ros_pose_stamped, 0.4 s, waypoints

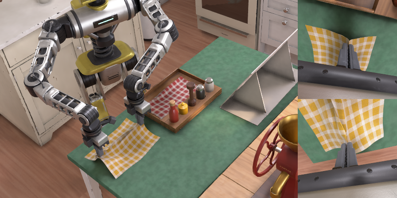R 559 -271 65, 0 0 -100, 96 29 0, 2. L 495 -58 65, 0 0 -100, 96 29 0, 2. Base. Camera 1703 -464 1320, -70 27 -67, 45 88 -12
right_pose: {position: {x: 0.5588, y: -0.2710, z: 0.0650}, orientation: {x: -0.595, y: -0.804, z: -0.001, w: 0.000}}
right_gripper: {position: 0.0020}
left_pose: {position: {x: 0.4947, y: -0.0580, z: 0.0650}, orientation: {x: 0.595, y: 0.804, z: 0.000, w: 0.001}}
left_gripper: {position: 0.0020}
base: {forward: 0.0000, left: 0.0000, turn_left: 0.000}

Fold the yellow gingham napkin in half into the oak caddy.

right_pose: {position: {x: 0.5591, y: -0.2706, z: 0.0740}, orientation: {x: -0.595, y: -0.804, z: -0.001, w: 0.001}}
right_gripper: {position: 0.0017}
left_pose: {position: {x: 0.4952, y: -0.0579, z: 0.0742}, orientation: {x: 0.594, y: 0.804, z: 0.000, w: 0.000}}
left_gripper: {position: 0.0026}
